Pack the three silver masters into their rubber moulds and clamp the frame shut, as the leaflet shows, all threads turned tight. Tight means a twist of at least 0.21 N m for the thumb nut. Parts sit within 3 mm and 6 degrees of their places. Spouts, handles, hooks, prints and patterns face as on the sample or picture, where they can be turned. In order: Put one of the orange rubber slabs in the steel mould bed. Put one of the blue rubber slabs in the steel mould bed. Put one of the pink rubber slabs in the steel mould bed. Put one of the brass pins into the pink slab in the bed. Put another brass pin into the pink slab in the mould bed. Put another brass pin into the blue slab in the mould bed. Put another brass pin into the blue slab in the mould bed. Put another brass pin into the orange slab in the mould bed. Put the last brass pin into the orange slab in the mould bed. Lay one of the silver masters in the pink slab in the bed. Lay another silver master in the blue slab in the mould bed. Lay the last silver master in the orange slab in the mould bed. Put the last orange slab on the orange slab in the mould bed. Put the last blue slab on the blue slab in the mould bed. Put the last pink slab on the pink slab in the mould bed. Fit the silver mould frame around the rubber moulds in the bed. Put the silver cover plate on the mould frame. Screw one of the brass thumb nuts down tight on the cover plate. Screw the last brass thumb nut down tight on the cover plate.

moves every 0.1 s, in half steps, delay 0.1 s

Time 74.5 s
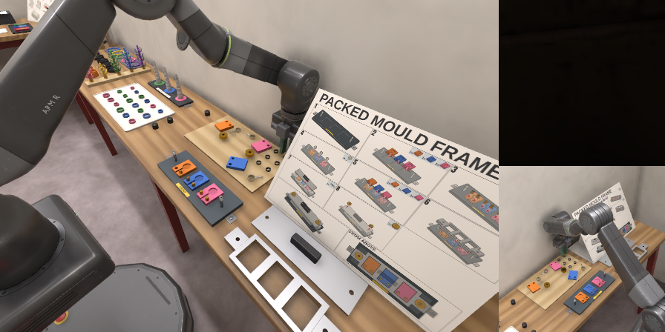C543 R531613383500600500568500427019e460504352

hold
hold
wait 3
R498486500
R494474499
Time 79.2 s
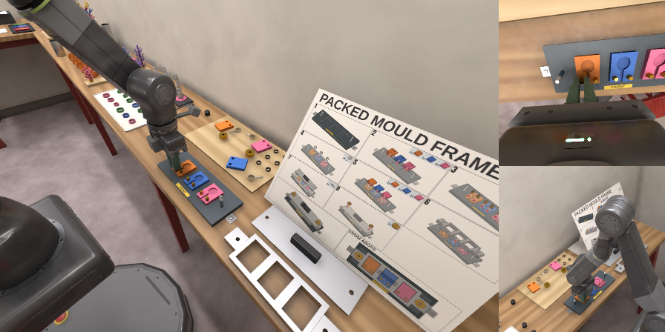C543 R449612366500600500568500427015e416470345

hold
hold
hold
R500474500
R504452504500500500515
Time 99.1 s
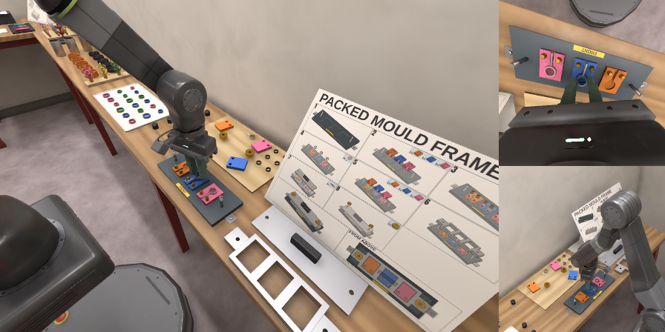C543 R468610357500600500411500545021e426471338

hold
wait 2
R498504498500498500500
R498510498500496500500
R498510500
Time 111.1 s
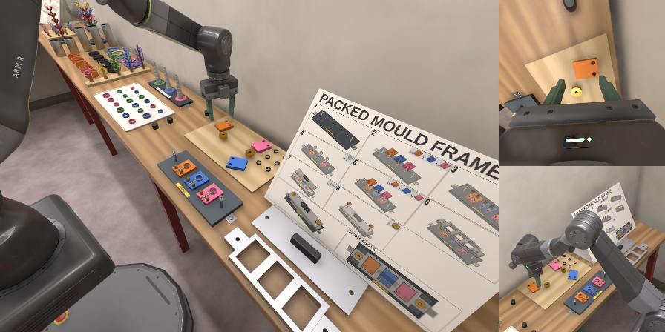C543 R478604422500600500586500551066e427490368

R503518508500494500500
R500512502
R498506500
hold
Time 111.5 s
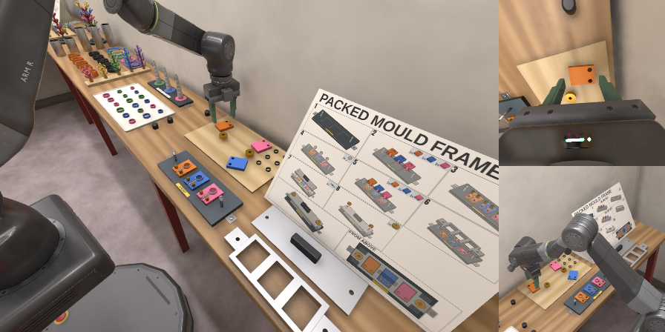C543 R479608425500600499583501556066e428494370

hold
R500498498
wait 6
R500516498
R500532500
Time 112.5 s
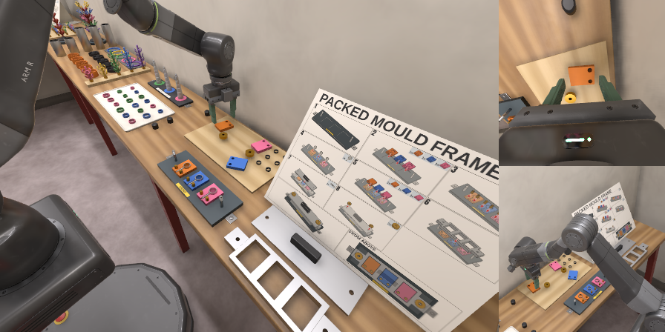C543 R479608425500600500583500556066e428494370

R500536500
R498528498
R498514498
hold
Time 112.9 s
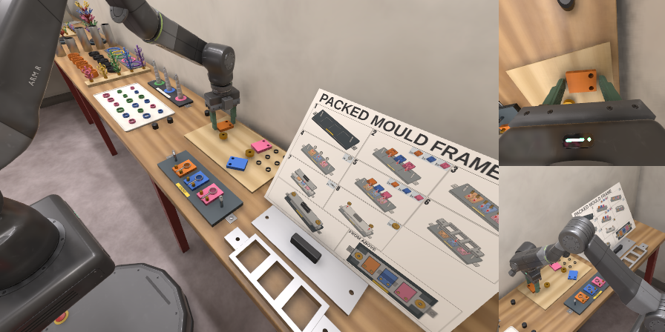C543 R479615425500600499583501556066e430497373

hold
R500500498502500500488
hold
R500498498500500500500
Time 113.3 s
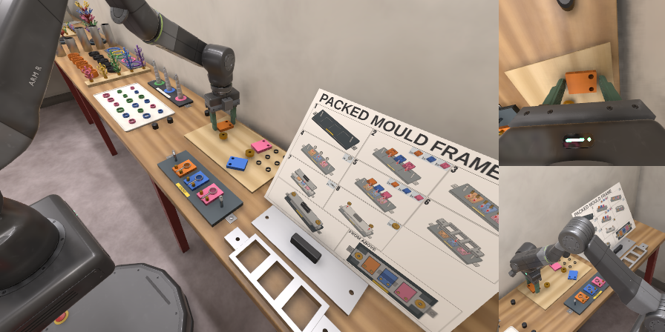C543 R479616425500600500583500556066e430497373

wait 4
R498500498500500500497
hold
hold
R500492498
R498484496500502500500
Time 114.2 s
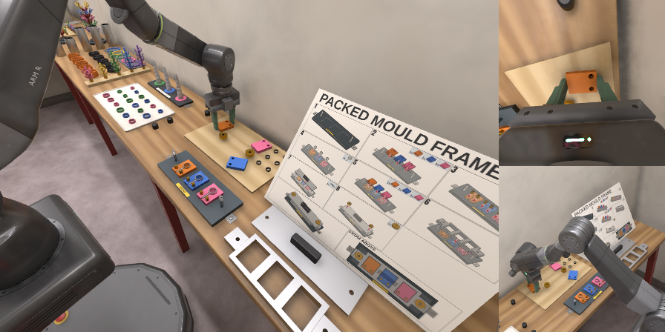C543 R479616425500600500583500556056e430497373

R494468487500516500500
R489456475500536500500
R483458460500558500500
R480468448500574500500
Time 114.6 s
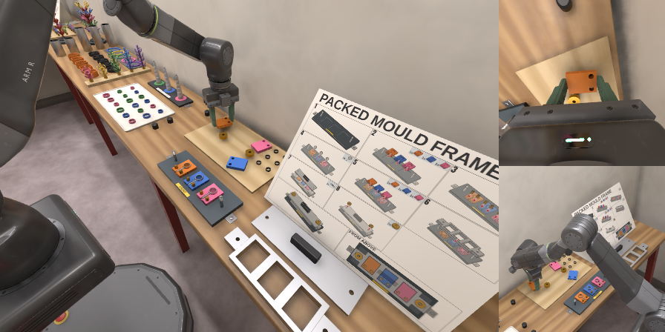C543 R478610422500600500590500544056e428493370

R478478444500582500500
R475486442500584500500
R475490442500584500500
R475492442500584500500
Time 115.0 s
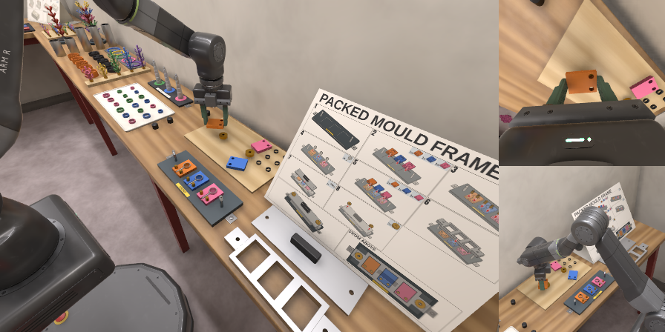C543 R473605411500600500599500486056e424484362

R475494442500584500500
R475496442500584500500
R477498442500584502500
R477500442500584502500
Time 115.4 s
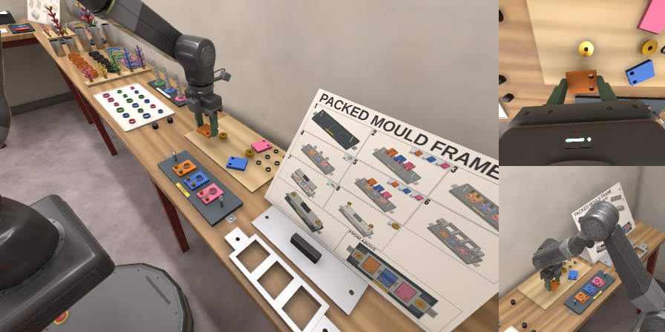C543 R468604398501600500571500430056e421477354

R475498442498584500500
R475498442498584500500
R476500444500582500500
R478500446500580500500
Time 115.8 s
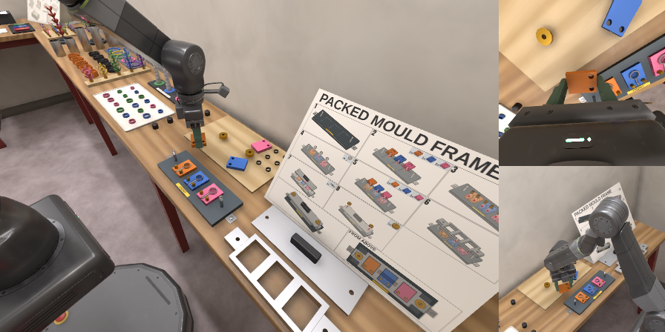C543 R463604386500600500516500401056e419473348

R478500448500576500500
R478502452500570500500
R481504458500560500500
R486504465500550500500
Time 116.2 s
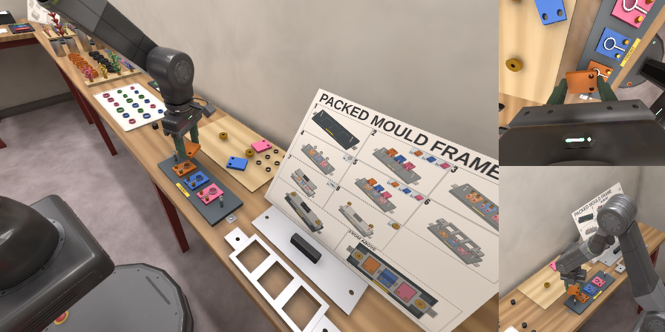C543 R458604375500600500459500409056e417469343

R489504473500538500500
R492504481500528500500
R492506487500520500500
R495506491500514500500
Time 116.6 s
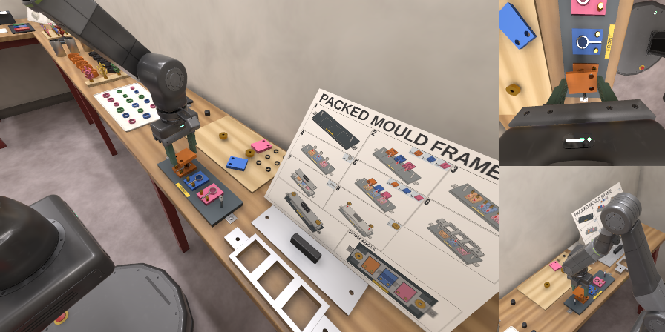C543 R456606369500600500433500425056e416468340

R497510492500510500500
R497512494500506500500
R498510496
hold
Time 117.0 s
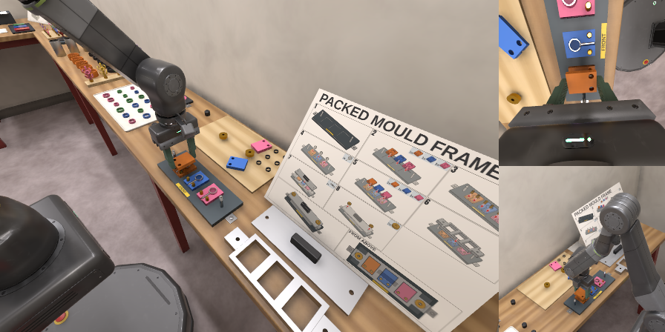C543 R455608367500600500427500431056e417469341

hold
hold
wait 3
R500504498
R500508498
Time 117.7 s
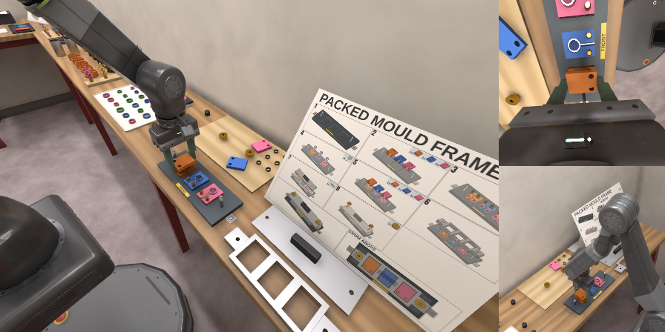C543 R455608367500600500427500431056e417469342

R500508498
R498508500
R498506500
R498504500
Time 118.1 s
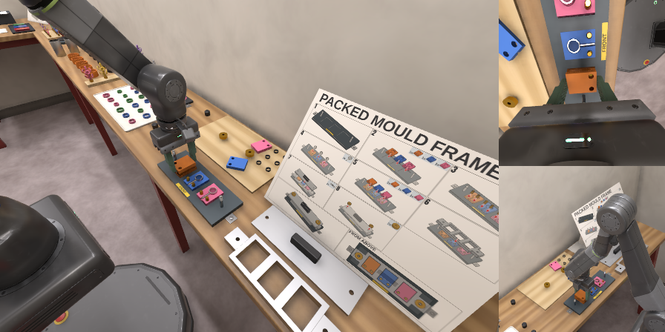C543 R455610367500600500427500431055e418470343

R500504498
hold
hold
hold
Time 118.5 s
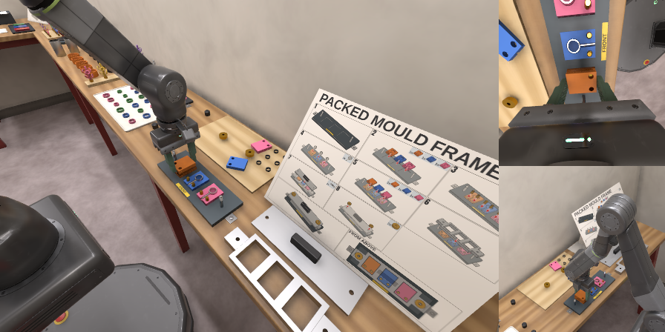C543 R455611367500600500427500431055e418470343

R500500500500500500506
hold
hold
hold
R498498498
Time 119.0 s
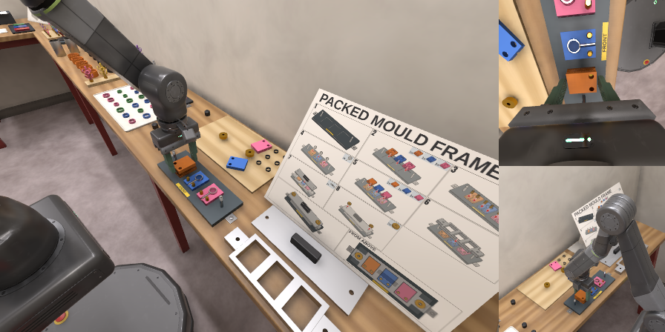C543 R455611367500600500427500431061e419471344

R498490498
R498482496
R489482491
R480486484
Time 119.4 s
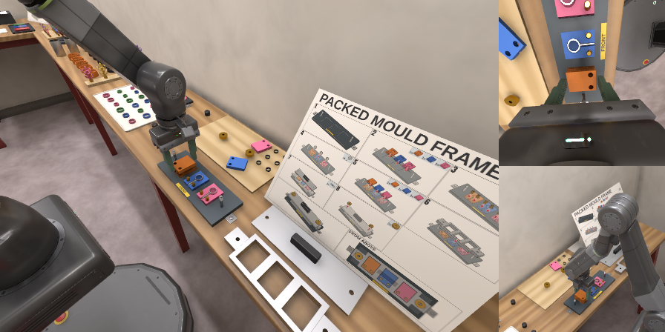C543 R455608367500600500427500431061e418469342

R485492488
hold
hold
R500500498500500500460
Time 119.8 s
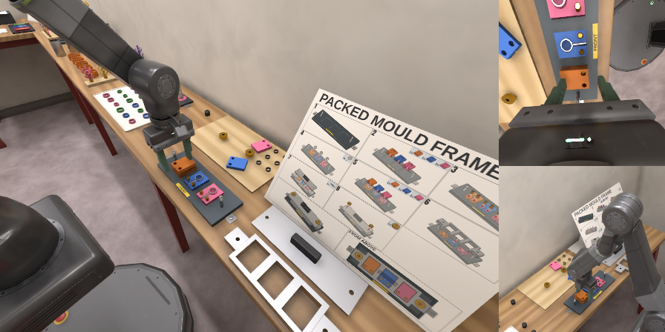C543 R453607365500600500427500431061e415468340

hold
hold
hold
hold
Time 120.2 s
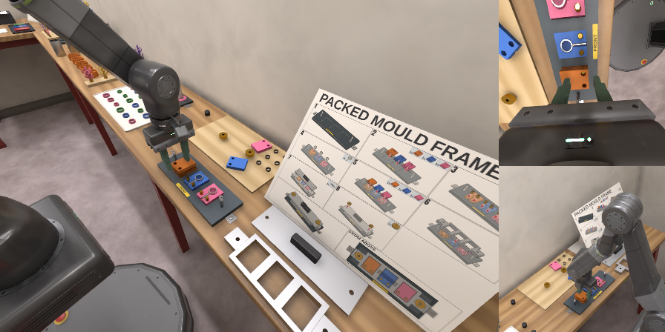C543 R453607365500600500427500431033e415468340

hold
R498500500
R498506500
R500510500
R500512498
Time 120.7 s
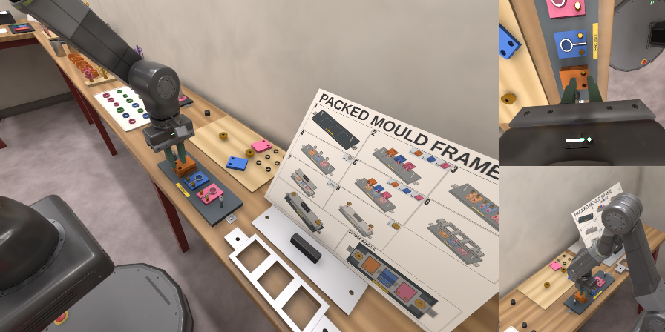C543 R452608365500600500427500431021e416468340

R500510498
R500512498
R500514498
hold
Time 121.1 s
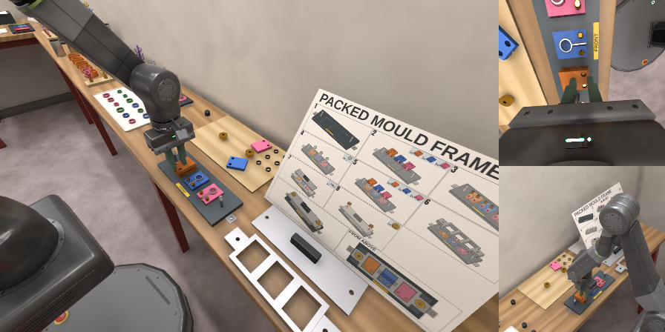C543 R452610365500600500427500431021e417469342

hold
hold
R498500498
R498494498
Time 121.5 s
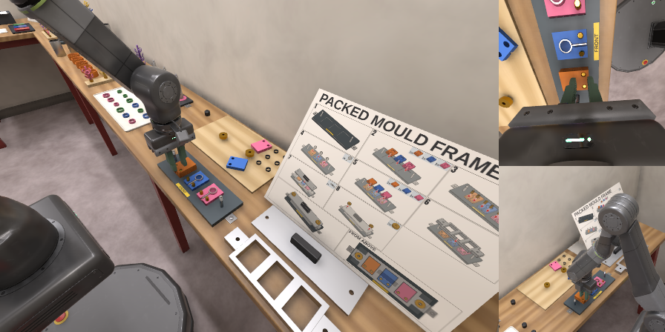C543 R453610365500600500427500431021e417469342

R498488498
R504482500500500500532
R527478507500490500500
R552476514500476500500
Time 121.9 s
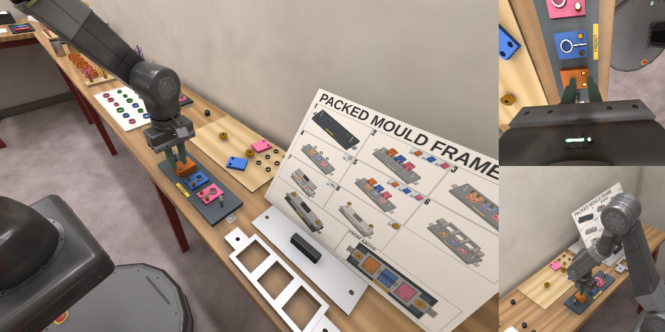C543 R453608365500600500428500430021e416468340

R575482520500466500500
R587490524500462500500
R591498524500460500500
R589500524500460498500
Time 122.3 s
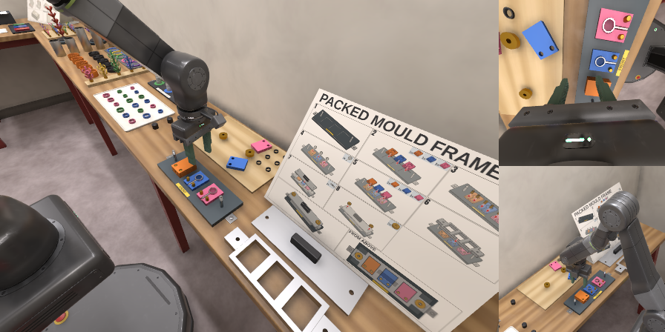C543 R470604370499600500448500414053e422471341

R577502519500466498500
R560506515502472500500
R542506511502480500500
R529506507500488498500
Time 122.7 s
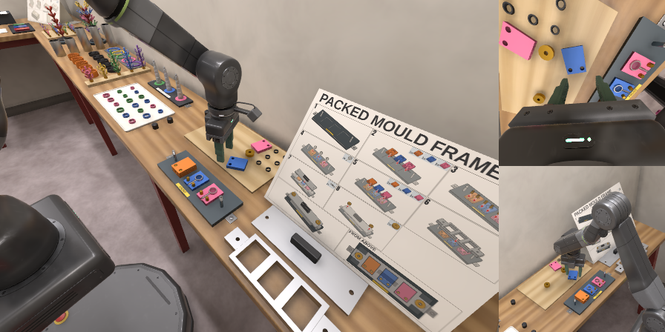C543 R486606374499600500471500404053e432477344

R517508504500492498500
R508510503
R502508500500498500500
hold
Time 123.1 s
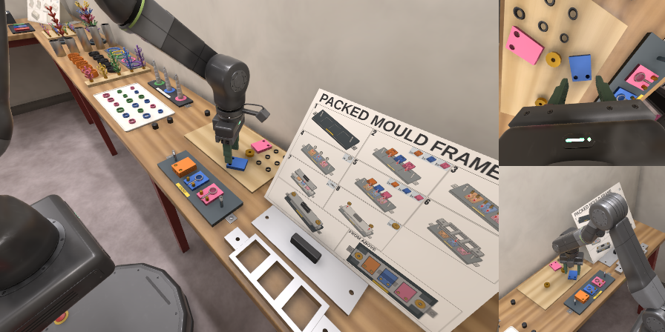C543 R490608375500600500475500403053e435479346

hold
hold
R498516500
R498532500
R498536500
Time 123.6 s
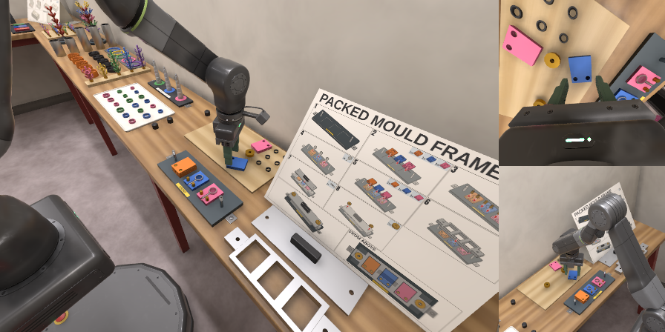C543 R490610375500600500476500403053e436480347

R498528500
R498516500
hold
hold
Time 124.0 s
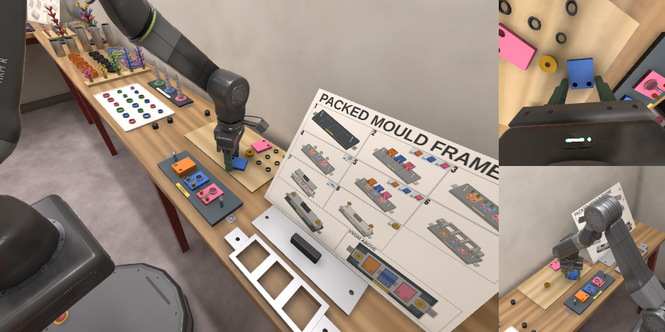C543 R490616375500600500476500403053e439484350

R498498498500500500489
hold
hold
hold
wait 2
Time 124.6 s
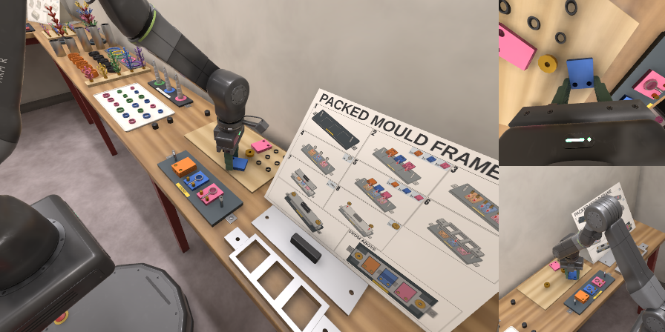C543 R490616375500600500476500403043e439484350

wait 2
R498492500
R498482498500498500500
R489462491500488500500
R478448480500476498500
R460452466500458498500
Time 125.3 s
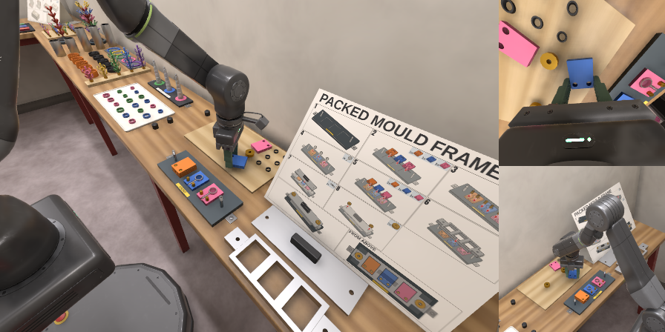C543 R489612375499600500480500402043e437481347

R444466452500442500500
R438482447500434502500
R436494447500434500500
R440500450500438500500
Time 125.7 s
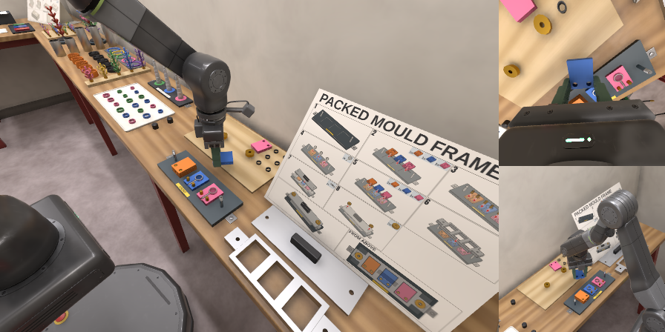C543 R478604365500600500519500402043e428472339

R448502454500444500500
R459504462500454500500
R467506472498466500500
R478508482498478500500
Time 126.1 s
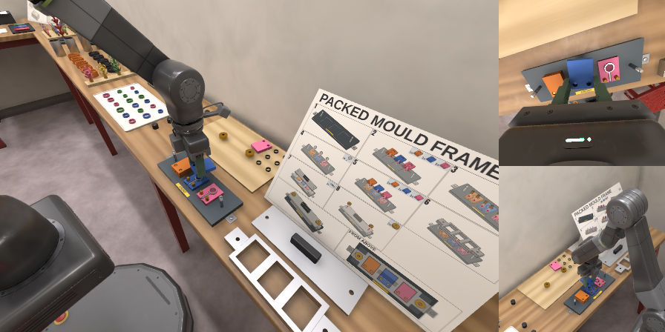C543 R467605356500600501558500418043e422468334

R485508488500486500500
R491512491500490500500
R493514495
R498512498500498500500
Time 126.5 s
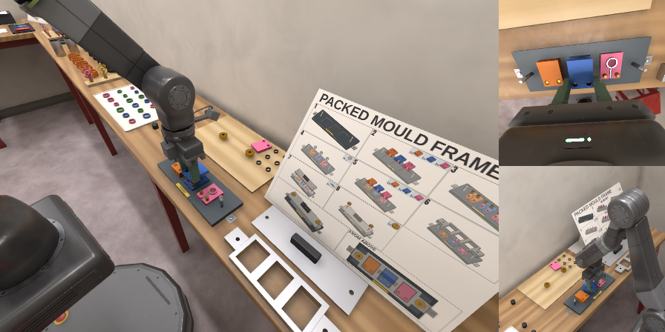C543 R463607353500600500568500427043e422468334

hold
hold
hold
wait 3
R498504500
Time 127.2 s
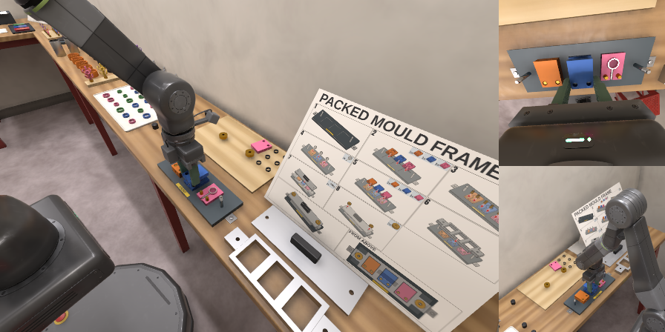C543 R463608353500600500569500427043e423468335

R500508500
R500508500
R500508498
R498506498
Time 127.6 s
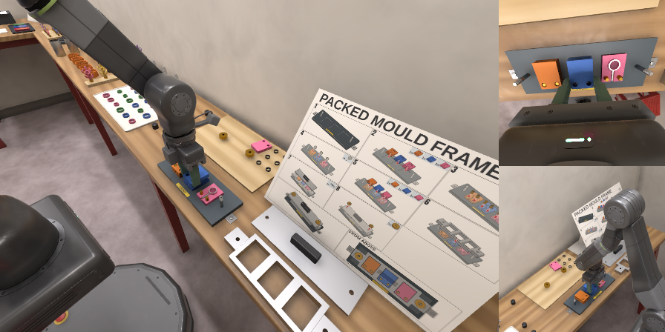C543 R463610353500600500569500427043e424469336

R498506498
hold
hold
hold
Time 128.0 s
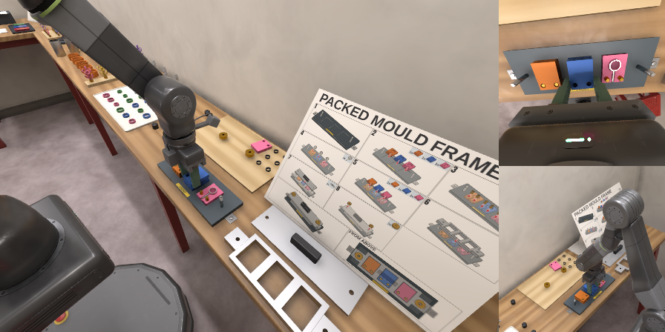C543 R463611353500600500569500427043e424470337

hold
R498500500500500500506
hold
hold
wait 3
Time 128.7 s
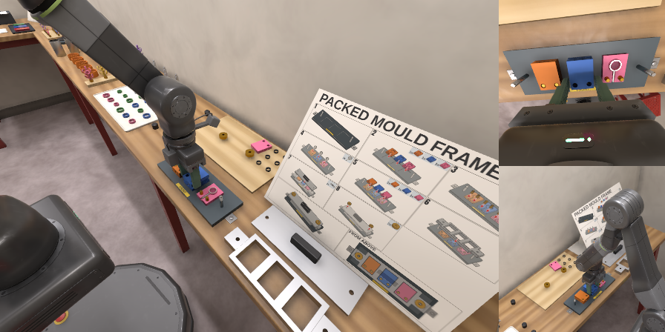C543 R463611353500600500569500427049e424470337

R500496498
R500488498
R500482498
R500482500
R500486502
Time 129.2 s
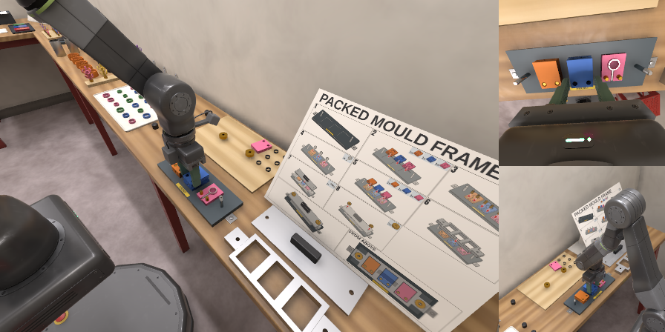C543 R463609353500600500569500427049e423469335

hold
hold
R498500498500500500472
hold
hold
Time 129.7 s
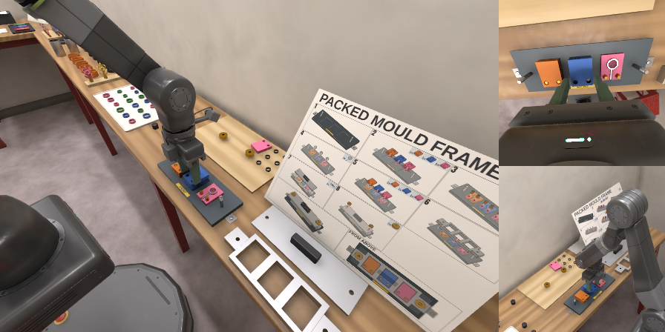C543 R464607353500600500569500427049e422468335

hold
hold
hold
hold
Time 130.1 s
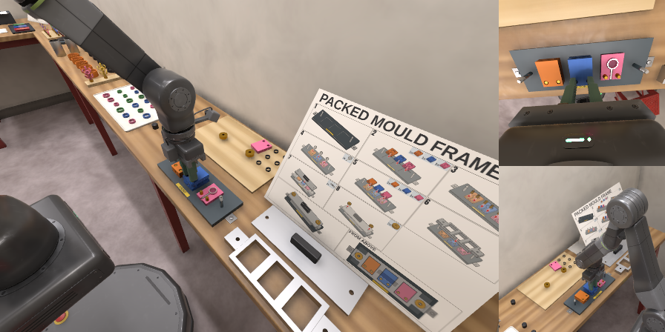C543 R463607353500600500569500427021e422468335

R500504500
R500510500
R500512498
R498512498
R498514498
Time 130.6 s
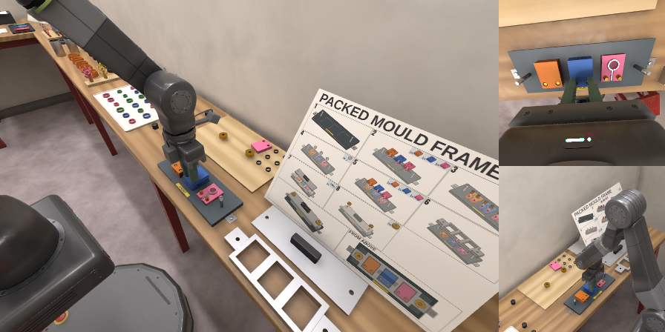C543 R464609353500600500569500427021e423469335

R498514498
hold
hold
hold
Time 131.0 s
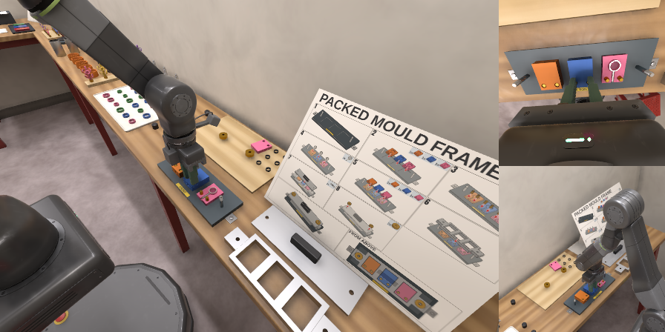C543 R464610353500600500569500427021e424470337

R498500498
R498494498
R498488498
R502482502500498500540
R518478518500484500540
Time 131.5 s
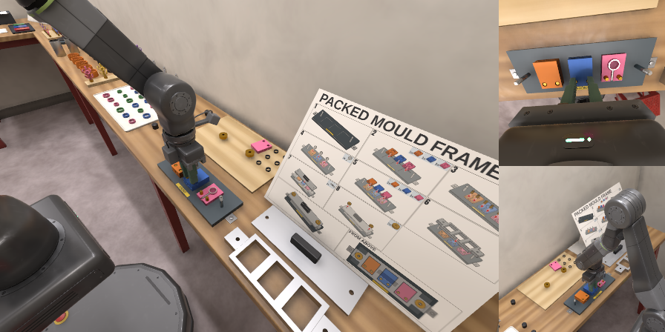C543 R463609353500600500569500428021e423469336

R538476534500470500540
R554482548500458500540
R563490557500448500534
R565496561500444500500
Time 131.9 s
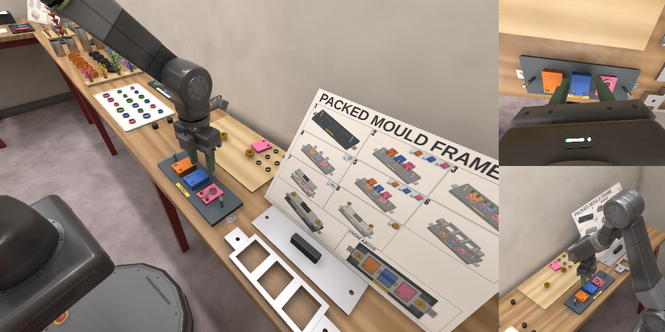C543 R473605361500600500585500447061e424470336

R565498561500444500500
R567498561500446500500
R567498561500446498500
R565500561502444498500
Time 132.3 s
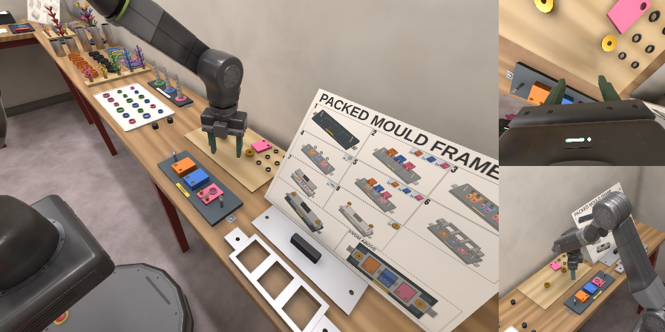C543 R488604375499600499599500487063e432476344

R563500561502444500500
R563500559500448500500
R561500556500452500500
R550502547502458498500
